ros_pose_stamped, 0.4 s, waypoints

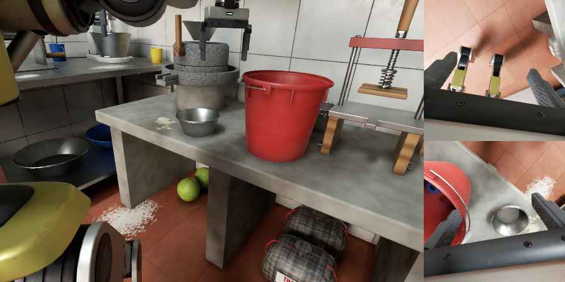R 361 -419 329, 3 0 -100, -10 100 0, 110. L 403 -34 379, 0 0 -100, 0 -100 0, 110. Camera -351 -269 395, 90 -16 -42, -16 -99 3
right_pose: {position: {x: 0.3607, y: -0.4186, z: 0.3286}, orientation: {x: -0.048, y: 0.999, z: 0.000, w: 0.015}}
right_gripper: {position: 0.1100}
left_pose: {position: {x: 0.4025, y: -0.0344, z: 0.3795}, orientation: {x: 1.000, y: 0.001, z: 0.000, w: 0.000}}
left_gripper: {position: 0.1100}

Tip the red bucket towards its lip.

right_pose: {position: {x: 0.3431, y: -0.5298, z: 0.3643}, orientation: {x: -0.249, y: 0.966, z: 0.006, w: 0.065}}
left_pose: {position: {x: 0.4025, y: -0.0342, z: 0.3791}, orientation: {x: 1.000, y: 0.001, z: 0.000, w: 0.000}}
